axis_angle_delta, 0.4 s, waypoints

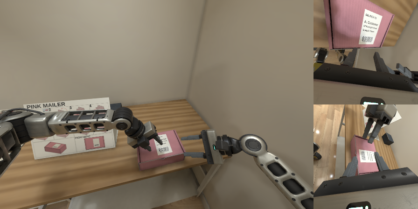R 400 -34 188, 7 88 -47, 64 32 70, 50. L 395 98 156, 22 -45 -86, 39 -77 50, 50. Base. Camera 125 21 573, 80 20 -57, 24 -97 0

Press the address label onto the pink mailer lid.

right position: 0.0 0.0 0.0
left position: -6.0 5.4 3.8; rotation: -0.02 0.90 -0.44 0.2; gripper: 5.0
base: 0.0 0.0 0.0
